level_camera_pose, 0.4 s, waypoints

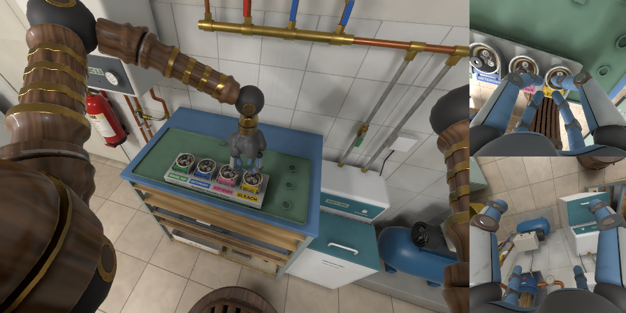R 820 452 153, 0 100 0, -25 0 97, 195, tips 0 -110 179, 109 0 179, 0 109 179, -109 0 179. L 39 583 467, 0 100 0, 72 0 69, 31, tips 0 25 179, 25 -1 179, 0 -25 179, -26 0 179. Base. Camera 711, 0 75 66, 100 0 0
R705613288500600500475500597195t500500500i500500500m500500500r500500500 L510646367500600500572500569031t500500500i500500500m500500500r500500500 B500500500

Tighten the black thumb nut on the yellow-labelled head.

L515646365500600500507500600031
